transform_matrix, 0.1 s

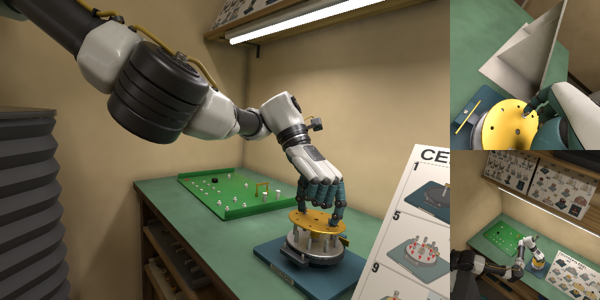R 274 -662 111, 0 0 -100, -58 -82 0, 39, tips 15 10 124, 15 83 125, 6 45 62, -10 43 56, -22 42 50. Base. Camera -238 -650 323, 92 34 -19, 36 -93 4
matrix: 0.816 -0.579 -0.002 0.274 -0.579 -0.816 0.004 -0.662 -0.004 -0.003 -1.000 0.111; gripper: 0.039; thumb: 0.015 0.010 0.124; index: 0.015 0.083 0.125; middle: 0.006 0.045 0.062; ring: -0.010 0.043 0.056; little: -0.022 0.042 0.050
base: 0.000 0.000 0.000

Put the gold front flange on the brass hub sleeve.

matrix: 0.815 -0.579 -0.001 0.274 -0.579 -0.815 0.004 -0.661 -0.004 -0.003 -1.000 0.106; gripper: 0.024; thumb: 0.015 0.019 0.124; index: 0.016 0.073 0.125; little: -0.021 0.041 0.051
